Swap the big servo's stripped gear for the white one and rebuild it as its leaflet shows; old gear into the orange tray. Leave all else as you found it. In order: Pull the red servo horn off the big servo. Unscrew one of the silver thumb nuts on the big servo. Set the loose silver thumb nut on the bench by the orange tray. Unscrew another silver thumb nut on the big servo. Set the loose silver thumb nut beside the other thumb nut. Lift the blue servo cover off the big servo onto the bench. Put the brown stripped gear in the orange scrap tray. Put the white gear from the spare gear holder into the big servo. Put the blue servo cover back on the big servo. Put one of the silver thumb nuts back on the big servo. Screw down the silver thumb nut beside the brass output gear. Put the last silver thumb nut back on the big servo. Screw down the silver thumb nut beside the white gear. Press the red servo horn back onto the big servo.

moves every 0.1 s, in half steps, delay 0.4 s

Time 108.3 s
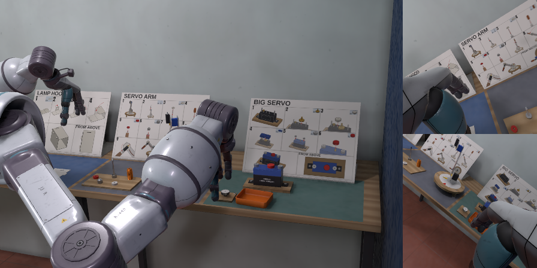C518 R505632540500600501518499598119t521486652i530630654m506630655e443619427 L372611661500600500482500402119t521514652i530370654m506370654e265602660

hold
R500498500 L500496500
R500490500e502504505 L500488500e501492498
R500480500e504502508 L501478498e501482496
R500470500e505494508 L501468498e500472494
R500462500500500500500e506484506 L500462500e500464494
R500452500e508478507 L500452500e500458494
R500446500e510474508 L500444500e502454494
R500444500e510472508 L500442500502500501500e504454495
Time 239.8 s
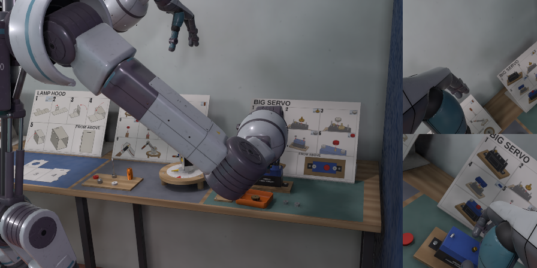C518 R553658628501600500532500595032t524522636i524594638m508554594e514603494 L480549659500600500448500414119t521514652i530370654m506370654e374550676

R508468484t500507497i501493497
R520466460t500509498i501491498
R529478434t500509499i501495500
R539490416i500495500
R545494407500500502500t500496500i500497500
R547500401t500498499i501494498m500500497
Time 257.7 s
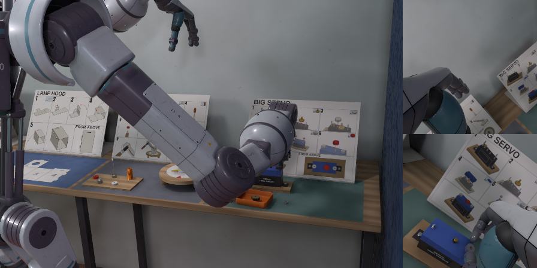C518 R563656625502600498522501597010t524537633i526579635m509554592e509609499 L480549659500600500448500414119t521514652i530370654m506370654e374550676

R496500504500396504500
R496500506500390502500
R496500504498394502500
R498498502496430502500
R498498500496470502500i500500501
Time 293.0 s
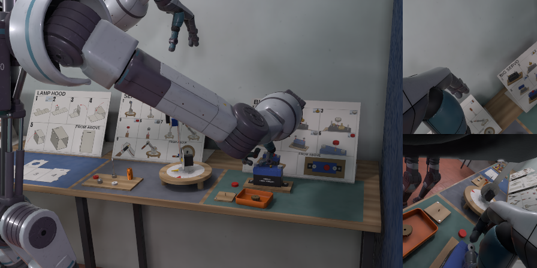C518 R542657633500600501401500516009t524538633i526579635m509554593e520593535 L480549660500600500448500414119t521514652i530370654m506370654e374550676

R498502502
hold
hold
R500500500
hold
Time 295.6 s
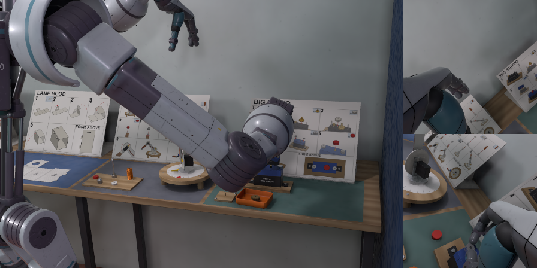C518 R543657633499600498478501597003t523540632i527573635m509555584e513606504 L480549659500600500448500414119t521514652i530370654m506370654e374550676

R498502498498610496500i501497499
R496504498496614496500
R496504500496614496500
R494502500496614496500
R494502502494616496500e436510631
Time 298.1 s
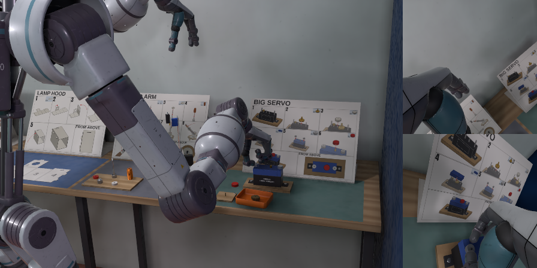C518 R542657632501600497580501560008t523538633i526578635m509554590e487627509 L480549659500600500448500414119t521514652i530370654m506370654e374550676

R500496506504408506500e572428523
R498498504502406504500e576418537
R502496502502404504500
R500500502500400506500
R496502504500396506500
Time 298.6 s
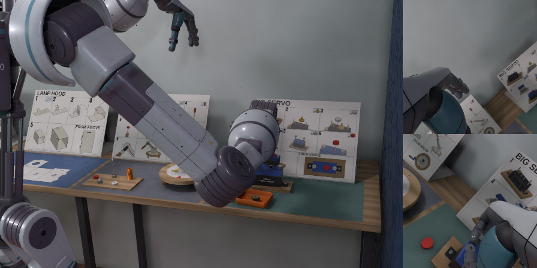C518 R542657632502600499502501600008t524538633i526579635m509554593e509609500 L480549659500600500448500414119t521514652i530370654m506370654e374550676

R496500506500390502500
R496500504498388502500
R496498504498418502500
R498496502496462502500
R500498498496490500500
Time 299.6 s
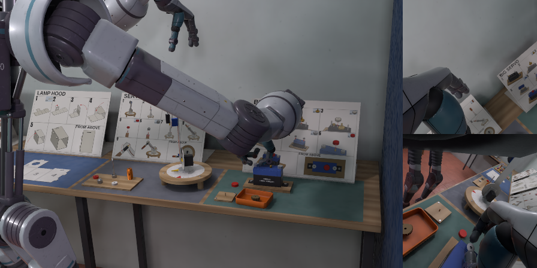C518 R541657633500600500401500515008t524538634i526579635m509554593e521591536 L480549659500600500448500414119t521514652i530370654m506370654e374550676

Rt500498499i500495500
Rt500500499i500499500
Rt501505498i501497498m500500498
Rt501508497i501496497m500499496
Rt500505498i500497498
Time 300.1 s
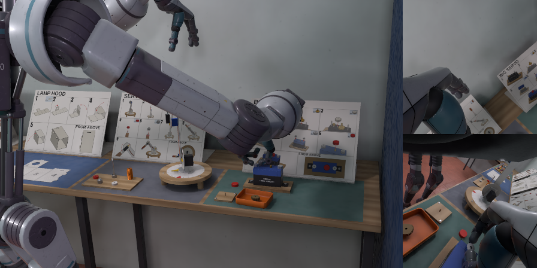C518 R542657633500600500401500515004t524540634i527575635m509554593e521591536 L480549659500600500448500414119t521514652i530370654m506370654e374550676

R500502500500532500500t500504499i500498499m500500496
R502502500500576500500t500503499m500500496e503520414
R504504496500604500500
R504504496502610500500m500500499
R502504496502608498500
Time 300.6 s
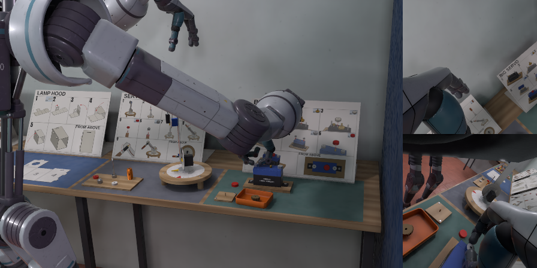C518 R541657633500600500401500515002t524541633i527573635m509554589e521591536 L480549659500600500448500414119t521514652i530370654m506370654e374550676

R500504496502602498500e475532398
R498502498504596500500t502503500m500500501e441566425
R498504498504594500500e407598453
R498506496502594498500e406594471
R498506496500594496500
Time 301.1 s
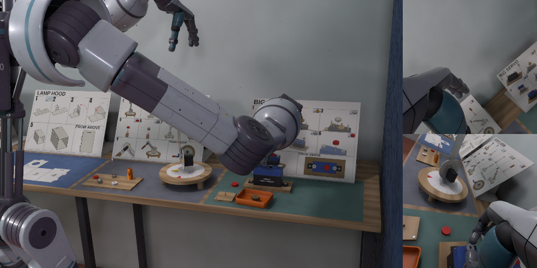C518 R542657633500600498444502583002t523541632i527573634m509554586e521597511 L480549659500600500448500414119t521514652i530370654m506370654e374550676

R498506496500596496500e416570503
R498506498500602496500
R496504498498610496500
R496504500496614496500
R494504500496616496500
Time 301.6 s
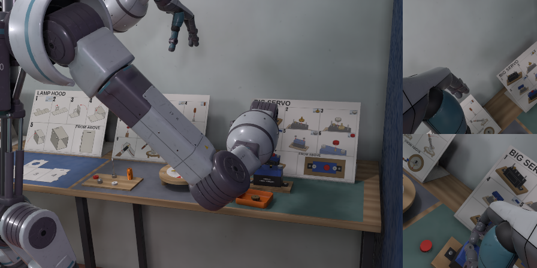C518 R543657632498600499524501597002t523541633i527573634m509554586e503615500 L480549659500600500448500414119t521514652i530370654m506370654e374550676

R494504502496616496500
R494504502494614496500e432514629
R494504504494614496500e456494631
R496504504494614496500
R496504504494594498500
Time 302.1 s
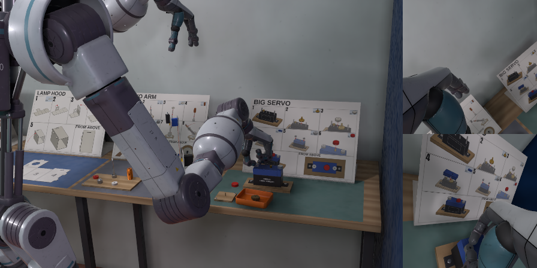C518 R542657631498600501593501536002t523541633i527573634m509554586e478632516 L480549659500600500448500414119t521514652i530370654m506370654e374550676

R496504504494552498500
hold
R500504500496502500500t502502499
hold
R500502502t501501500i500498500
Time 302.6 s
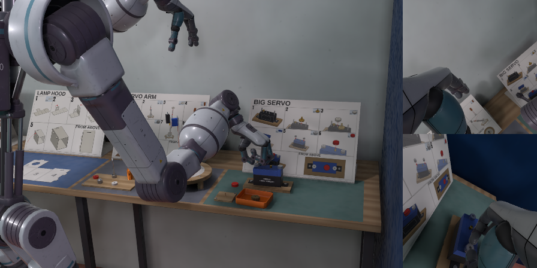C518 R541656631500600502583502444002t523541633i527573634m509554586e464631548 L480549659500600500448500414119t521514652i530370654m506370654e374550676

R500500502t499500500i500500501
R502498502500480500500i500501500
R504498500500438500500t499499500e529514424
R506500498500402500500t500498500i500501499
R506500496502388502500t500497500i500502500m500500501
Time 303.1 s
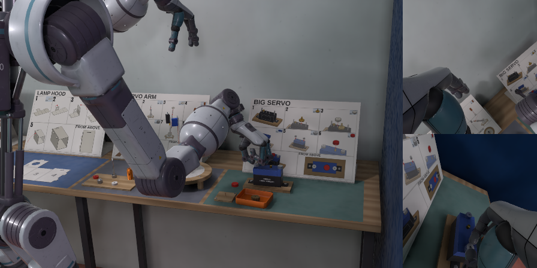C518 R541656631500600500578500438002t524542633i527574635m509554586e463630551 L480549659500600500448500414119t521514652i530370654m506370654e374550676

R504500498504386502500t500497500i499504500m500500503e566496361
R504500500504384502500m500500505
R504502502504384502500
R504500504504384504500m499501503
R502498502506388504500
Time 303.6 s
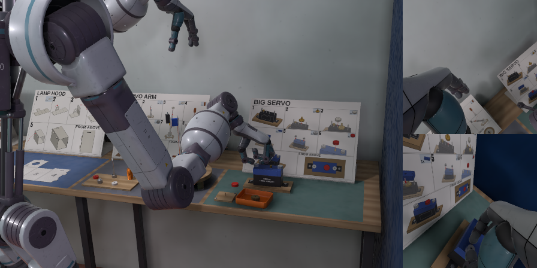C518 R542656631500600498600500491004t524540633i527576635m509554587e471633532 L480549659500600500448500414119t521514652i530370654m506370654e374550676

R502496500506394506500m500500501
R502498502504400506500
R502498504504404506500
R502498504504406506500t501500500
R500498506504406506500e574424529
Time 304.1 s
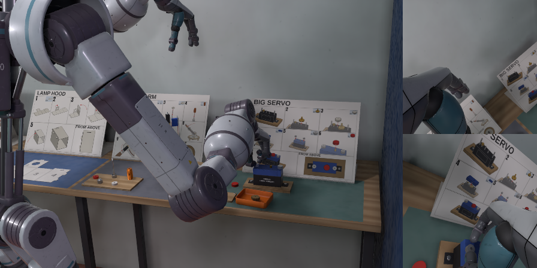C518 R542657632502600498560501580009t523538633i526579635m508554592e493622504 L480549659500600500448500414119t521514652i530370654m506370654e374550676

R500498504502406504500e573420547
R504496502502404504500
R498502502500398504500
R496504504500394504500
R496502504498388504500
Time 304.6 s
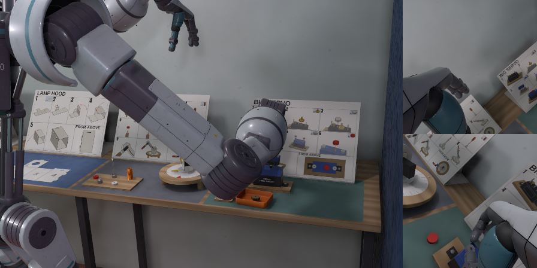C518 R542657633501600499478501598009t524538633i526579635m509554593e514604502 L480549659500600500448500414119t521514652i530370654m506370654e374550676

R496498504498396502500
R496496504498434502500
hold
R502498498496496500500
R500500498
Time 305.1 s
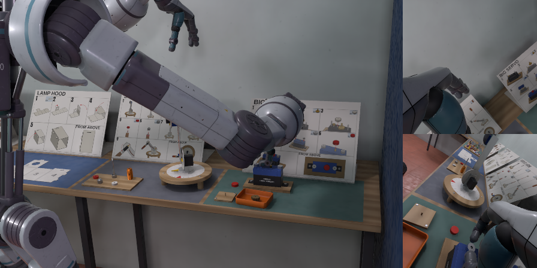C518 R542657633501600501410500543009t524538633i526579635m509554593e521594526 L480549659500600500448500414119t521514652i530370654m506370654e374550676

Rt500502500i500498500
Rt500504500i501496500
Ri501496500
Rt500498500i501496500
R500500500i500496500
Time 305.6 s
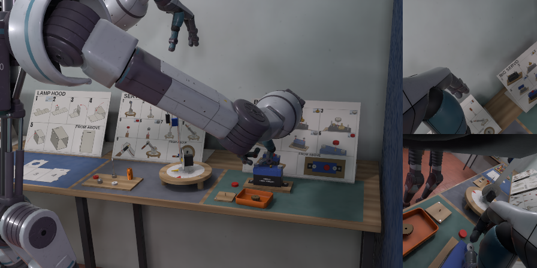C518 R542657633500600500401500515009t524538633i526579635m509554593e521591536 L480549659500600500448500414119t521514652i530370654m506370654e374550676

Ri500496500
Rt500501500i499500500
Rt500505499i500497498m500500498
Rt500509497i501494496m500499496
Rt501509496i502493496
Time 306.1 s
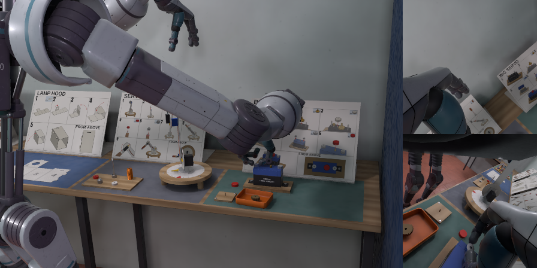C518 R541657633500600500401500515005t524538633i527574635m509554593e521591536 L480549659500600500448500414119t521514652i530370654m506370654e374550676

R500500500500510500500t501505498i501495498m500500496
R502502500500550500500t501506498i501494497m500500496
R504502498500590498500t501507498i501493497m500500496
R504504494500608498500i501494498m500500496e498528376
R504504494502608500500
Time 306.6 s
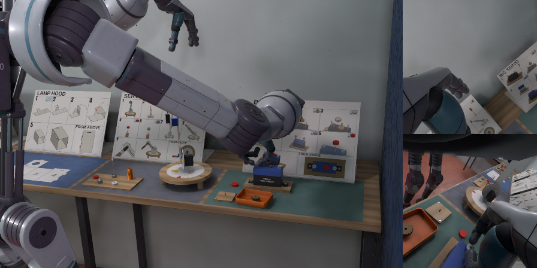C518 R541657633500600500401500515002t524541632i527573635m509553589e521591536 L480549659500600500448500414119t521514652i530370654m506370654e374550676

R502504496502604500500m500501497
R500504496504598500500e463546408
R498504496504596500500e423586437
R498506496502596500500e402604461
R498506494500598498500e406588479
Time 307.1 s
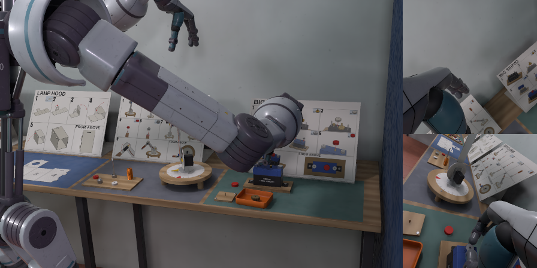C518 R542657633501600498435502576002t523541633i527572635m509554583e521596515 L480549659500600500448500414119t521514652i530370654m506370654e373550676

R498506496500598496500
R498506496500600496500
R496506496498604496500e399576545
R496506498498610496500
R494506498496614496500t502503499i500497499
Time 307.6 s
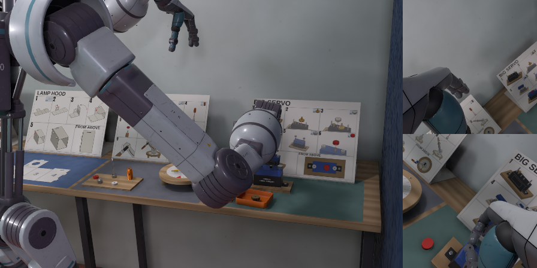C518 R543657632498600499516501599002t523541633i527572635m509555581e504614501 L480549659500600500448500414119t521514652i530370654m506370654e374550676

R494506500496616498500m500500502
R494506500496616498500m500500504e418524629
R492506502494614496500e448502627
R494504504494614496500e462486632
R494504504494610498500
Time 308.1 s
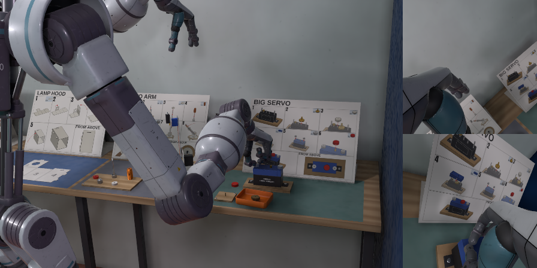C518 R543657631499600501589501546002t524541633i527572635m509555581e479631514 L480549659500600500448500414119t521514652i530370654m506370654e374550676

R494504506494574500500
R496504504494532500500
R498504502m500500501
hold
hold
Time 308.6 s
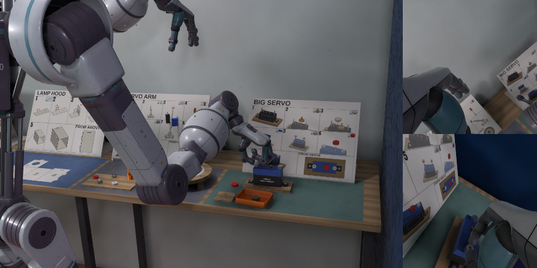C518 R542657631500600502586502449003t524540633i527572635m509555585e464632546 L480549659500600500448500414119t521514652i530370654m506370654e374550676

R500502502t500501500i500499500m500500499
R500498502498494500500t500499500i500501500
R502498502500458500500e519510450
R504498500500416500500t500498500i500501500
R504500496502392500500t500498500i500502500m500500501
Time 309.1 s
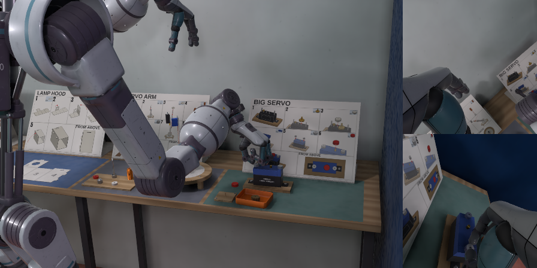C518 R541657631500600500578500437002t525541633i527573635m509555586e463630551 L480549659500600500448500414119t521514652i530370654m506370654e374550676

R504500498502386502500t500497500i500505500m500500504e560504361
R504500500504386502500m500500506
R504502502504384502500m500500505
R502502502504384504500i499501500m500500503e591454383
R502498502504386504500i499500500m500500502
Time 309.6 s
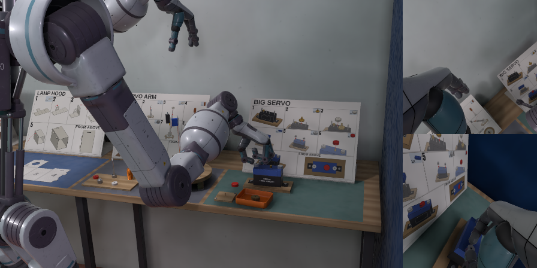C518 R542656631500600499598499481005t525539633i527575636m509555585e469633535 L480549659500600500448500414119t521514652i530370654m506370654e374550676

R502496502506392504500
R502500500504396506500
R502500502504400506500
R504498504504406506500
R500500504504408506500e568436521
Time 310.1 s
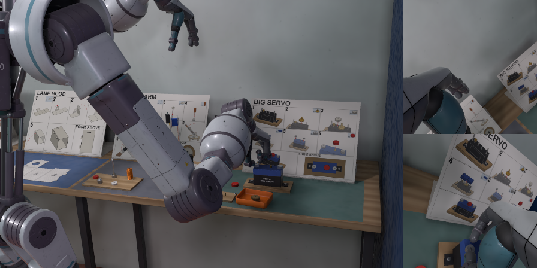C518 R542656632502600497568501574009t525537633i526579635m509554592e491624506 L480549659501600500448500414119t521514652i530370654m506370654e374550676

R498498504502406506500e576422537
R502496504502404504500
R504498502500402504500
R496504504500396504500
R494502504500390504500
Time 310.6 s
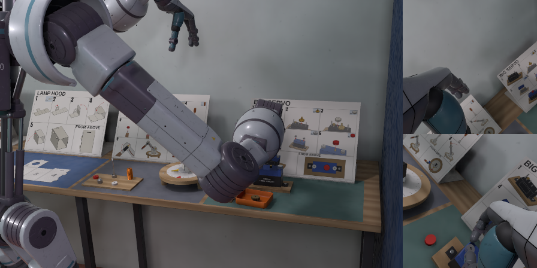C518 R542657633502600499487501599010t524537633i526579635m509554592e512606501 L480549659500600500448500414119t521514652i530370654m506370654e374550676

R496502504498386502500
R498500502498414502500
R498498502496456502500
hold
hold
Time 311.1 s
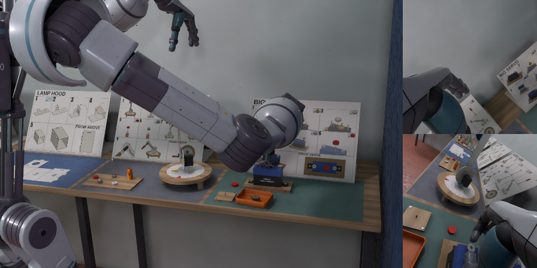C518 R542657633501600501414500552010t524537633i526579635m509554592e521596522 L480549659500600500448500414119t521514652i530370654m506370654e374550676

hold
hold
R500500502t499502501i500498500
Rt500505501i501495500
Ri501495500
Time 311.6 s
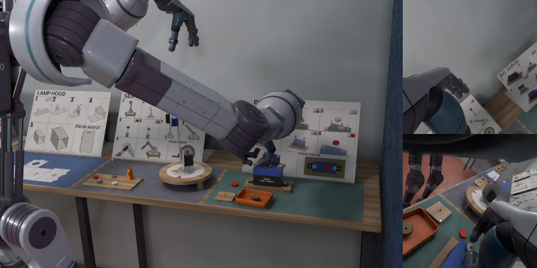C518 R541657633500600500401500515010t524537633i526579635m509554592e521592536 L480549659500600500448500414119t521514652i530370654m506370654e374550676

Rt500504500i501495500
Rt500498500i500495500
Rt500501498i500498498
Rt501505497i501495497m500500497
Rt501508496i501494496m500499496
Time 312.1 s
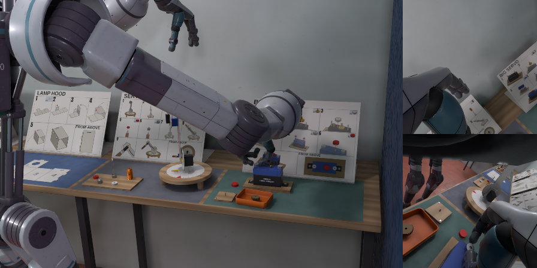C518 R541657633500600500401500515004t524540634i527575636m509554592e521592536 L480549659500600500448500414119t521514652i530370654m506370654e374550676

R502500500500510500500t501505498i501496498m500500496
R502502500500550498500t501504499i501496499m500500496e503512442
R504502498500590498500m500500496
R504502496502608500500i500497499m500500496
R504504494502610500500t501504499i500498499m500500499
